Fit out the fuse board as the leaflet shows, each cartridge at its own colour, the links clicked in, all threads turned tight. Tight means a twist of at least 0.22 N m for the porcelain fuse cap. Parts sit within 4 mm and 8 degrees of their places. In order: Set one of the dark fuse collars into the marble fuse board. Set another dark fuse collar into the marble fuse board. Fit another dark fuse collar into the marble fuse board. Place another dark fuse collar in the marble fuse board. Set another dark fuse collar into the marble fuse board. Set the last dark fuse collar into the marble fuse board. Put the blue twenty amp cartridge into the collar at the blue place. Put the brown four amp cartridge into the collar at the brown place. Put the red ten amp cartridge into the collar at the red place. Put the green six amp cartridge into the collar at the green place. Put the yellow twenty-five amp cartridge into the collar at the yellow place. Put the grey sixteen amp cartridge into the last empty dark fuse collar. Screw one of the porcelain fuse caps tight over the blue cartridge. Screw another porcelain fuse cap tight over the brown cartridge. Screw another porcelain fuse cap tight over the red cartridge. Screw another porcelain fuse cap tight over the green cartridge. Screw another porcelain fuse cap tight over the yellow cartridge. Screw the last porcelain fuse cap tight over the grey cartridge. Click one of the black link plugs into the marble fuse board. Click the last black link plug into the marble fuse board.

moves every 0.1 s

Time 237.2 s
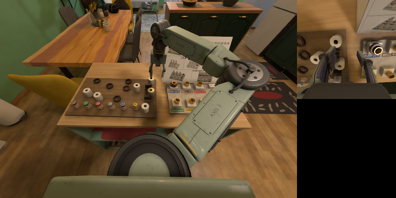C553 R511603380500600500599500489060e567550306 E501553

R436500511
R437501511
R438500511
R440501510
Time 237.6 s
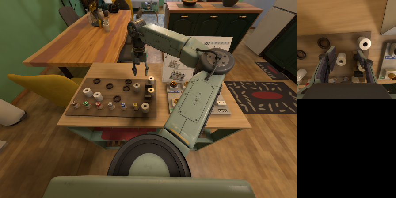C553 R488604384500600500599500489060e552549320 E501553

R444502509
R455505507
R463507506
R474509505
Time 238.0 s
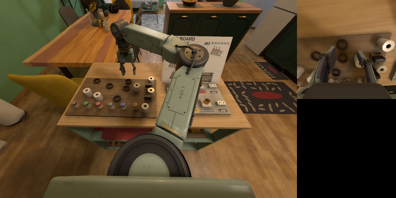C553 R468605387500600500599500489060e537550329 E501553

R483510503
R492509501
R496507501
R499504500
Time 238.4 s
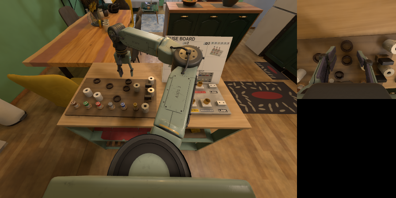C553 R463609388500600500599500489060e533552331 E501553

R500502500
R500501500
hold
R500500500
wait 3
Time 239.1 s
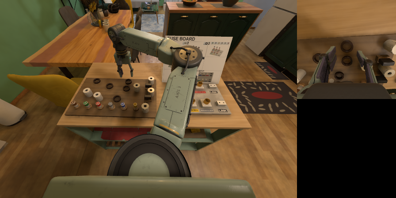C553 R463610388500600500599500489060e534553331 E501553

R501506501
R502513501
R502524501
R501529500
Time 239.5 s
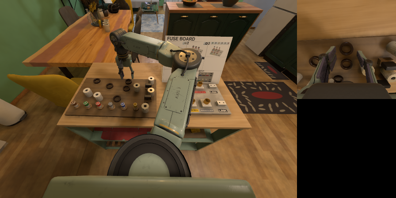C553 R464616388500600500599500489060e534555332 E501553

R500527500
R500520500
R500511500
R500505500
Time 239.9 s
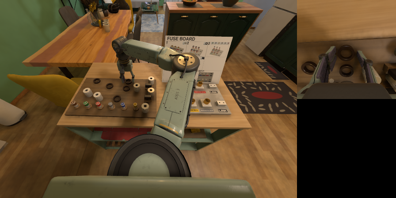C553 R464624388500600500599500489060e535559332 E501553

hold
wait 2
R500500500500500500482
hold
hold
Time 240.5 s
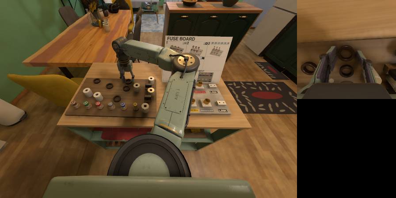C553 R464624388500600500599500489055e535559332 E501553

hold
hold
hold
R500500500500500500492
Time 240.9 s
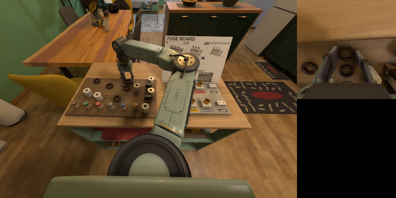C553 R464624388500600500599500489048e535559332 E501553

hold
hold
hold
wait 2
R500491500
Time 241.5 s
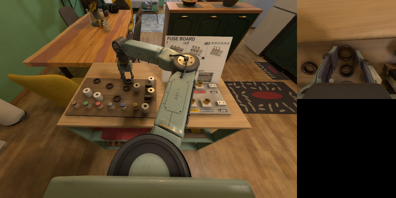C553 R464624388500600500599500489048e535559332 E501553

R502480500
R509463499
R520454497
R539459495500502500500
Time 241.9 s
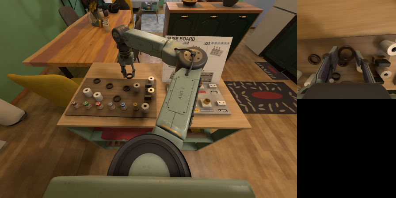C553 R469608387500600501599500489048e537553330 E501553

R555474492499503500500e537483475
R566489491499504500500
R568496490499505500500
R570500490499506500500
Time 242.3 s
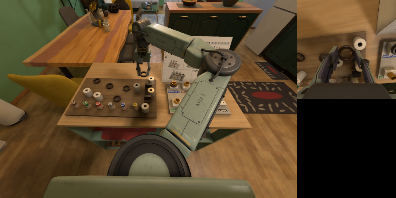C553 R496603383499600500599501483048e554549318 E501553

R569500490499505499500
R570500490500505499500
R568500490500505499500
R568500490500506500500
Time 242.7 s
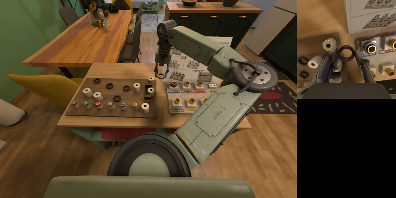C553 R525603379500600500597500476048e569550303 E501553

R569500491500506500500
R567501491500505500500
R565502491499504499500
R556504492
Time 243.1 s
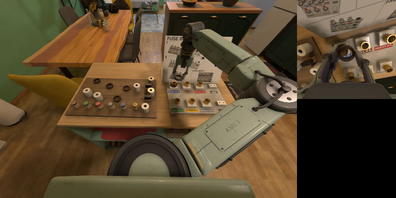C553 R552604375500600500595500469048e578552290 E501553

R545506493500501499500
R532509495
R522510497
R512510499
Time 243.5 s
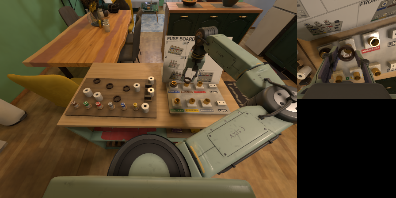C553 R564608373500600500595500469048e581554285 E501553

R505508500
R502505500
hold
R500501500
hold
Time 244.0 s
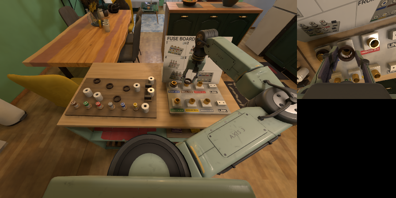C553 R565609373500600500595500469048e582555284 E501553

hold
hold
R500502499
R500504500
R501505500
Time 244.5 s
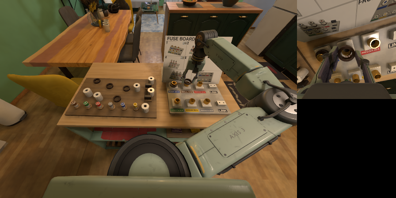C553 R565610373500600500595500469048e582556284 E501553

R500504500
R500504500
R500504500
R500505500
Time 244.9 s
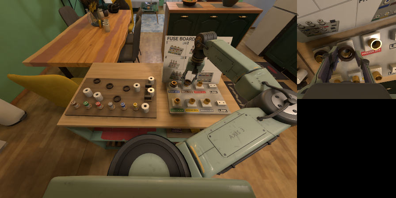C553 R566612373500600500595500469048e582557284 E501553

R500507500
R500508500
R500508500
R500508500
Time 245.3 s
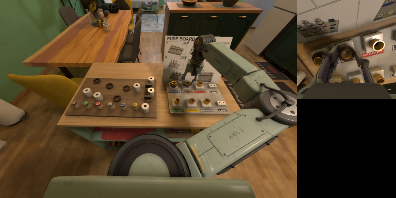C553 R565615373500600500595500469048e582558284 E501553

R500507500
hold
hold
R500500500
hold
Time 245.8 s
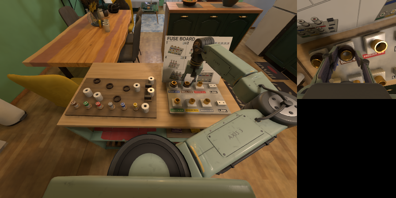C553 R565617373500600500595500469048e582559284 E501553

R500500500500500500512
hold
hold
hold
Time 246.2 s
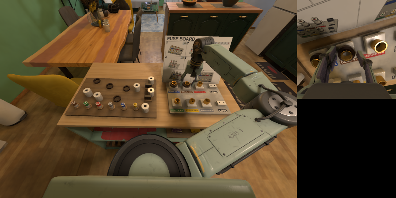C553 R565617373500600500595500469060e582559284 E501553

hold
hold
R500492500
R497482500
R484471500
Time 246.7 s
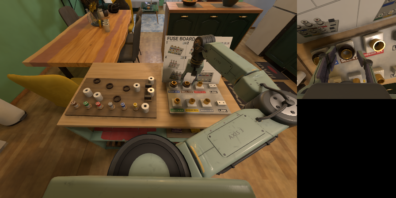C553 R565614373500600500595500469060e582557284 E501553

R468468499
R451476499
R440487498
R431495498
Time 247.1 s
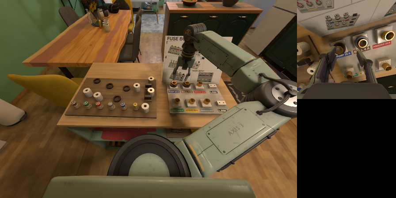C553 R547604373501600500595500469060e579551288 E501553

R431499498
R432500499e482492526
R432500499e479491528
R433500498
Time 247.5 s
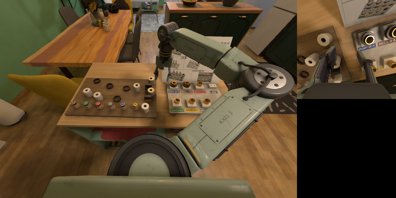C553 R518603372501600500595499469060e571548299 E501553

R433501498
R432501498
R433500498
R434500498
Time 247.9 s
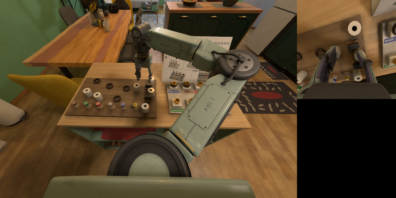C553 R490604371501600500595499469060e559546313 E501553

R439501499
R448504499
R458506499
R470509499
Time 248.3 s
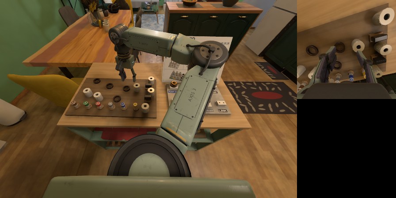C553 R468605371501600500595499469060e544545324 E501553

R479510499
R488510500
R495508500
R499505500
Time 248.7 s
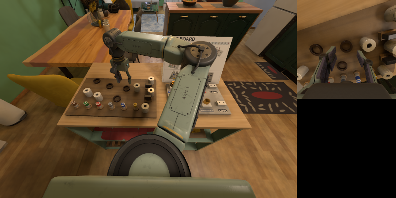C553 R462609371501600500595499469060e541547327 E501553

hold
R500501500
hold
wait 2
R500506501
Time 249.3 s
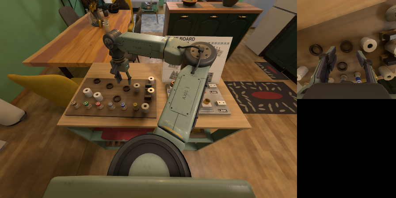C553 R462610371500600500595500469060e541548327 E501553

R500513501
R500523500
R500529500
R500527500
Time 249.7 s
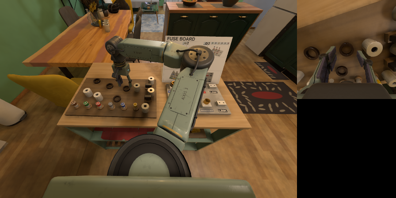C553 R462618371500600500595500469060e541552328 E501553

R500519500
R500510500
R500505500
hold
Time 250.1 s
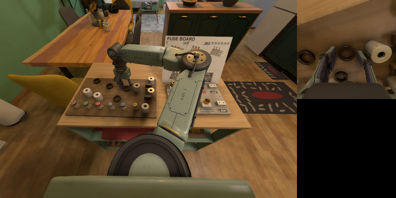C553 R462624371500600500595500469060e541554328 E501553

hold
hold
R500500500500500500482
hold
hold
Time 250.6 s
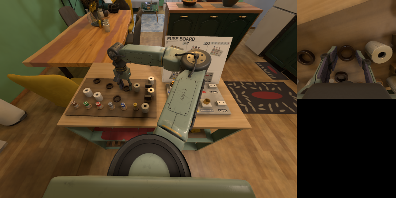C553 R462624371500600500595500469054e541554328 E501553

hold
hold
hold
R500500500500500500492
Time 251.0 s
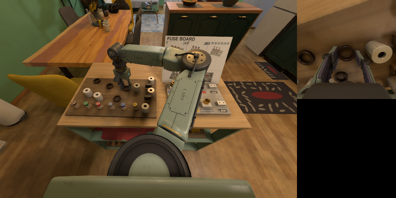C553 R462624371500600500595500469048e541554328 E501553

hold
hold
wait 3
R500492500
R502481500
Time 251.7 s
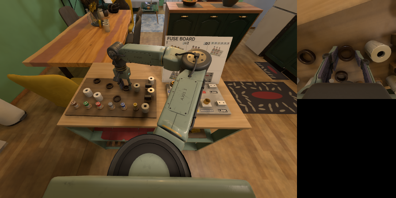C553 R462622371500600500595500469048e541554328 E501553

R508464500
R517454500
R536460501500501500500
R553473501499502500500
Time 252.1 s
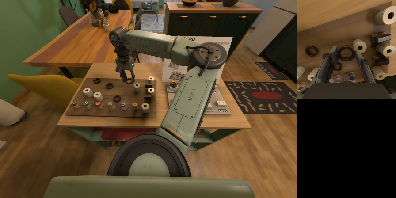C553 R472606371500600501595500468048e546547323 E501553

R565486501499504500500e540493468
R568495501499504500500e539497466
R567499501500504500500
R568501502500505499500
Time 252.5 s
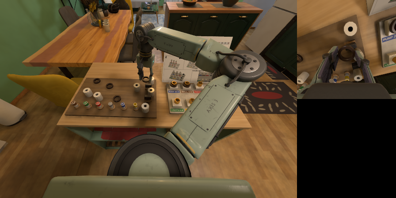C553 R500603371499600500593501463048e562545309 E501553

R567501502500505499500
R568501501500505499500
R566500501500504500500
R568500501500504499500
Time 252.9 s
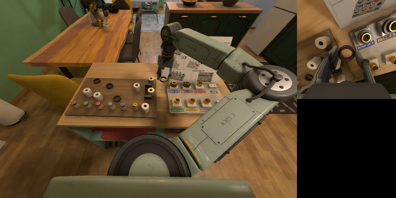C553 R528603372499600500590501457048e574548296 E501553

R567500501500505499500
R567500502500505499500
R568500502500505500500
R566500501500504499500
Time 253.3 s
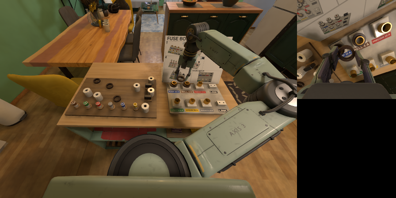C553 R556603372499600500587500450048e579550286 E501553

R566501501500504499500
R560502501
R552504501500502499500
R542506501500501499500
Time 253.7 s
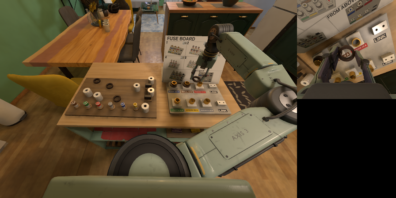C553 R580604372500600500585500447048e582553283 E501553

R530509501
R520510501
R510509501
R505507501
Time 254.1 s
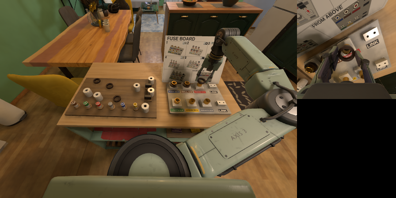C553 R587608372500600500585500447048e582555283 E501553

R501505500
R500503500
hold
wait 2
R500502501
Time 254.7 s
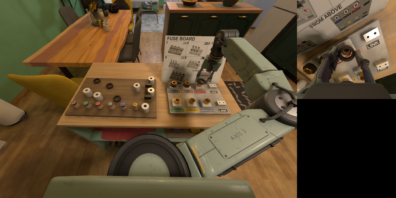C553 R587609372500600500585500447048e582556283 E501553

R501504501
R501505501
R500504500
R499504500
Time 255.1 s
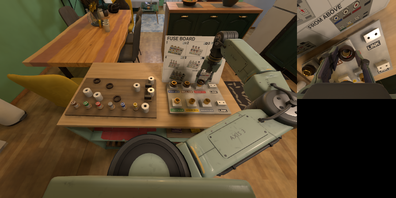C553 R588611373500600500585500447048e582557283 E501553

R500504500
R500505500
R500506500
R500508500
